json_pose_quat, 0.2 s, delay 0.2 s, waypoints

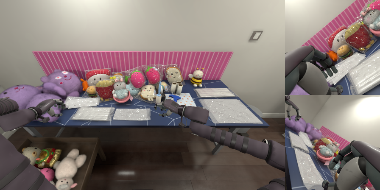R 564 -103 867, 37 49 -79, 49 62 61, 15, tips 15 19 140, 15 65 140, 6 35 80, -9 32 70, -22 32 62. L 565 529 873, 47 -3 -88, -88 6 -47, 30, tips 15 -19 140, 21 -64 141, 4 -65 140, -12 -65 136, -27 -68 121. Head 0 38. Camera 58 0 1400, 79 0 -61, 0 -100 0
{"right": {"position": [0.564, -0.103, 0.867], "rotation": [0.103, 0.308, 0.894, 0.308], "gripper": 0.015, "thumb": [0.015, 0.019, 0.140], "index": [0.015, 0.065, 0.140], "middle": [0.006, 0.035, 0.080], "ring": [-0.009, 0.032, 0.070], "little": [-0.022, 0.032, 0.062]}, "left": {"position": [0.565, 0.529, 0.873], "rotation": [0.166, -0.664, 0.708, -0.176], "gripper": 0.030, "thumb": [0.015, -0.019, 0.140], "index": [0.021, -0.064, 0.141], "middle": [0.004, -0.065, 0.140], "ring": [-0.012, -0.065, 0.136], "little": [-0.027, -0.068, 0.121]}, "head": [0.002, 0.660]}

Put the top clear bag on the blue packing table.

{"done": true}
